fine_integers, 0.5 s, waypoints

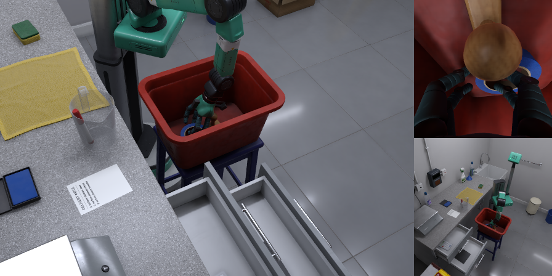R 313 -223 643, -34 -23 -91, 57 -82 0, 41, tips 18 -28 147, 18 29 147, -18 29 147, -18 -29 147. Camera 618 -1285 1911, -14 62 -77, 96 28 5
31301,-22275,64336,28233,8831,-6030,4149,1844,-2841,14708,1842,2909,14687,-1842,2906,14675,-1842,-2870,14666

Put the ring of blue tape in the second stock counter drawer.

31294,-22269,64336,28237,8838,-6027,1412,1844,-1391,14675,1842,1577,14693,-1842,1563,14680,-1842,-1460,14635
